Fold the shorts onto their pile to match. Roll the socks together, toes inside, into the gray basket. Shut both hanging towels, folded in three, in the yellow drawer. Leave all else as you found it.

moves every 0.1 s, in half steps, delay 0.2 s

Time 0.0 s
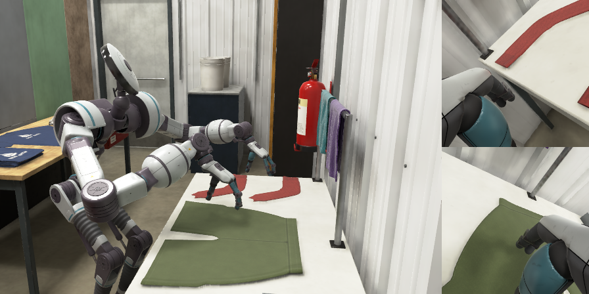C515 R502658626500600500586500449119t521486652i530630654m506630655e398632561 L552676772500600499414501550119t521513652i530370654m506370654e440641853

hold
E496490
E484466
E469431
E454398
E444376
E441371
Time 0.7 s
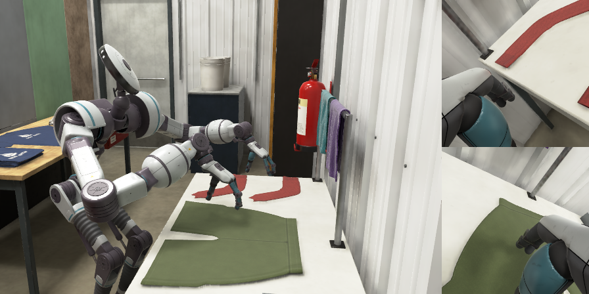C515 R502658626500600500586500449119t521486652i530630654m506630655e398632561 L552676772500600499414501550119t521513652i530370654m506370654e440641853

E447384
E461414
hold
hold
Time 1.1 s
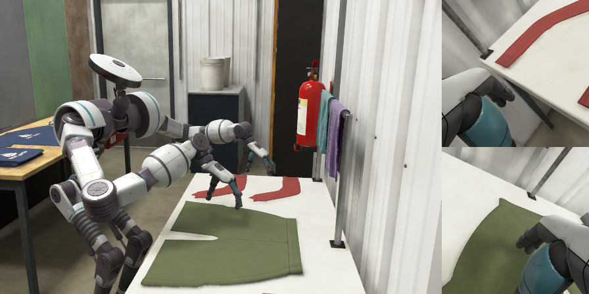C515 R502658626500600500586500449119t521486652i530630654m506630655e398632561 L552676772500600499414501550119t521513652i530370654m506370654e440641853

hold
hold
hold
hold
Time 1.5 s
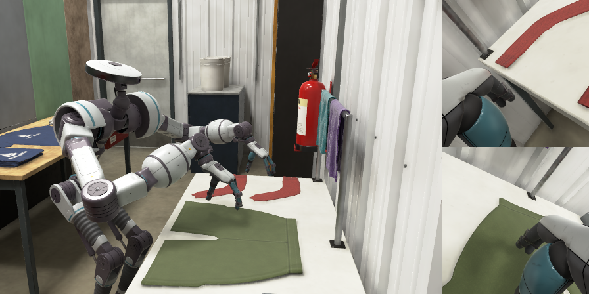C515 R502658626500600500586500449119t521486652i530630654m506630655e398632561 L552676772500600499414501550119t521513652i530370654m506370654e440641853

hold
E493504
E471517
E438537
E403558
E378573
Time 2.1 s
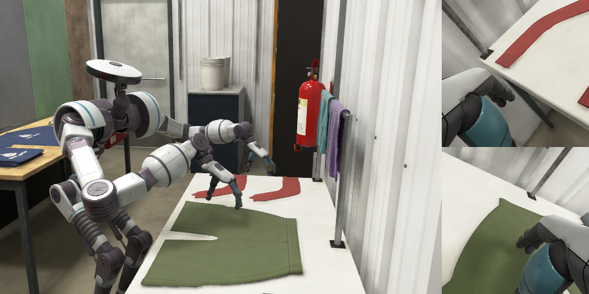C515 R502658626500600500586500449119t521486652i530630654m506630655e398632561 L552676772500600499414501550119t521513652i530370654m506370654e440641853

E370578
E379572
E406556
hold
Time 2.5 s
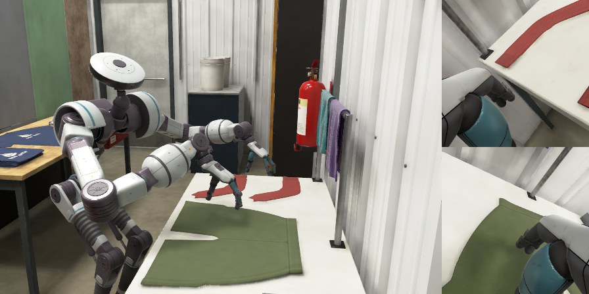C515 R502658626500600500586500449119t521486652i530630654m506630655e398632561 L552676772500600499414501550119t521513652i530370654m506370654e440641853

hold
hold
hold
hold
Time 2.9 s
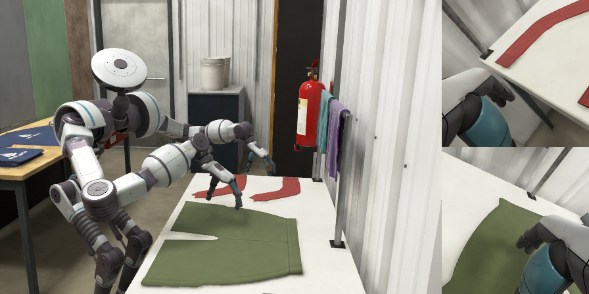C515 R502658626500600500586500449119t521486652i530630654m506630655e398632561 L552676772500600499414501550119t521513652i530370654m506370654e440641853

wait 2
E496502
E477507
E446515
E411524
E382532
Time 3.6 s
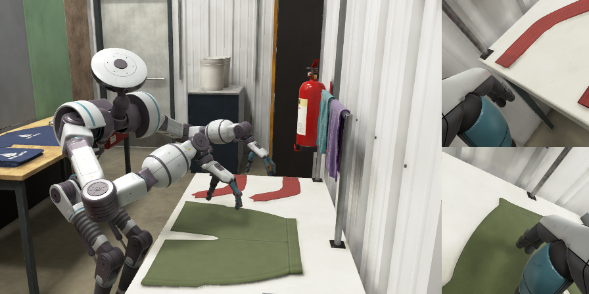C515 R502658626500600500586500449119t521486652i530630654m506630655e398632561 L552676772500600499414501550119t521513652i530370654m506370654e440641853

E367536
E369535
E389530
E422521
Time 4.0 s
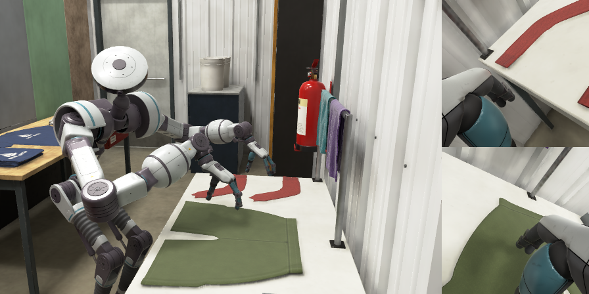C515 R502658626500600500586500449119t521486652i530630654m506630655e398632561 L552676772500600499414501550119t521513652i530370654m506370654e440641853

hold
hold
hold
hold
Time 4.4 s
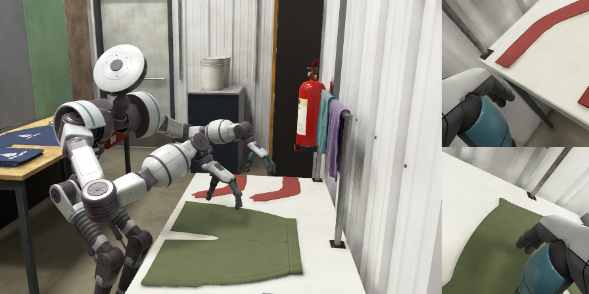C515 R502658626500600500586500449119t521486652i530630654m506630655e398632561 L552676772500600499414501550119t521513652i530370654m506370654e440641853

hold
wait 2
R500496500e499508504 L500496500
R500484500e499520515 L500486500e499492498
R500470500e500522525 L500470500e499484496
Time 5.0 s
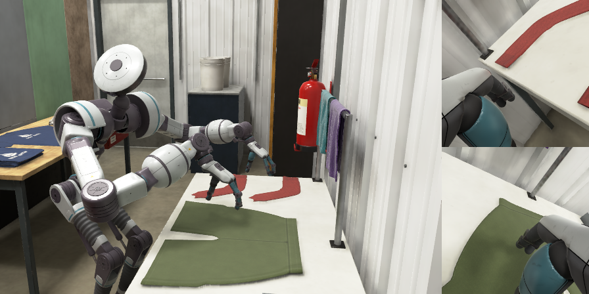C515 R502658626500600500586500449119t521486652i530630654m506630655e398632561 L552676772500600499414501550119t521513652i530370654m506370654e440641853

R500458500e499512530 L502458499e501472496
R500448500497500499500e499502530 L502448499499500498500e501462497
R500438500e504494530 L502438499e504456499
R500444500e502486525 L500444500e502458499
